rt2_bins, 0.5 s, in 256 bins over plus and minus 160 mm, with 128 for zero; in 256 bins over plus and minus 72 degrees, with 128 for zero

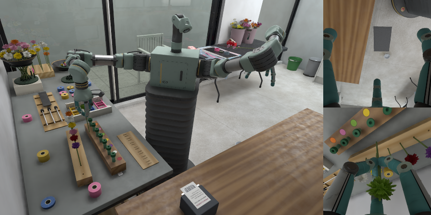R 433 -390 252, 1 0 -100, 95 -30 1, 0, tips 0 -4 146, 6 5 147, -9 3 147. L 48 502 406, 0 0 -100, 0 -100 0, 142, tips 0 82 147, 71 -41 147, -71 -41 147. Base. Camera 1271 154 858, -85 -15 -51, -20 98 4

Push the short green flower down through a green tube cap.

0 86 134 128 128 128 120 255 128 127 128 128 127 127 129 129 128 128 128 128 128 128 128 0 128 128 128 128 128 128 128 128 128 128 128 128
